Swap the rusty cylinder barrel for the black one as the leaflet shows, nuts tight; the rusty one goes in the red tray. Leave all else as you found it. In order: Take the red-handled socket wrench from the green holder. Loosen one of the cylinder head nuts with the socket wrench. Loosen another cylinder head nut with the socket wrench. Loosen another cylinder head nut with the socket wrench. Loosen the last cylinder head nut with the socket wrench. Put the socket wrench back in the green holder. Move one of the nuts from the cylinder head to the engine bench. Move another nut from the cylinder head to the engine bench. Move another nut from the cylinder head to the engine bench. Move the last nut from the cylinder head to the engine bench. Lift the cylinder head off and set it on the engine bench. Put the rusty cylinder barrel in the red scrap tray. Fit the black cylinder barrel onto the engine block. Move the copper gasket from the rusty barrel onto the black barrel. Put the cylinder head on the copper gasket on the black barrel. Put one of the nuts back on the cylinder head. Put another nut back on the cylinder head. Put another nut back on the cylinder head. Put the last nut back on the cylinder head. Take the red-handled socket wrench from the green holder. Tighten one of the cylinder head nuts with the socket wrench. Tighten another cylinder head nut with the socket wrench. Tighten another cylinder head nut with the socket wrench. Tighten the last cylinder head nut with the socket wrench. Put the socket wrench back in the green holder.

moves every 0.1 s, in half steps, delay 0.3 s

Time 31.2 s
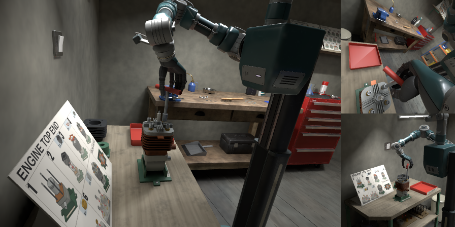C518 R499533431500600500554500584038t515520624i521573625m504574625r488574621l473575609e496455481

Ri500495500m500495500r500495500l500495500
Rt500503500i500495500m500495500r500495500l500495500
Rt500503500i500495500m500495500r500495500l500495500
Rt500504500i500495500m500495500r500495500l500495500
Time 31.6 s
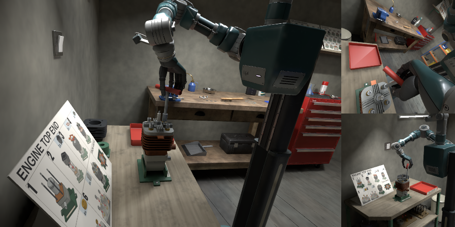C518 R499532431500600500554500584026t515525624i521566625m504566625r488567621l473569609e496455481

Rt500504500i500495500m500495500r500495500l500495500
Rt500504500i500494500m500495500r500495500l500495500
Rt500504500i500494500m500495500r500495500l500495500
Rt500504500i500494500m500495500r500495500l500495500
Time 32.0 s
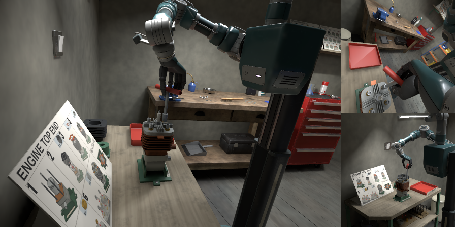C518 R499532431500600500554500584016t515529624i521560626m504560625r488560622l473563609e496455481

Rt500504501i500494500m500495500r500495500l500494500
Rt500502500i500497499m500500499r500494500l500494500
Rt500507498i500495498m500500499
Rt501512495i500495497m500499498l501499500
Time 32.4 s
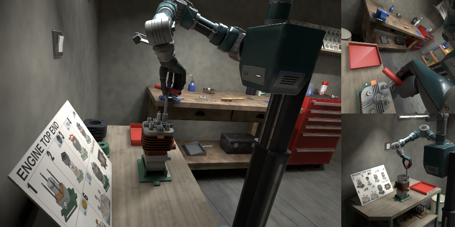C518 R499532431500600500554500584007t515532624i521555626m504555626r488555622l472557609e496455481

Rt501513495i500494497l501499500
Rt500513496i499493497m500497499r500498500
Ri499492498r500497500l500498499
hold
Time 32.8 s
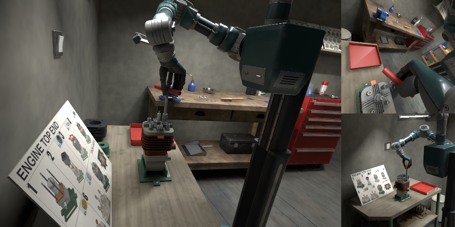C518 R498533431500600500554500584005t516533624i521553626m504553625r487550622l472552610e496455481

Rr501497499
hold
hold
R504496502
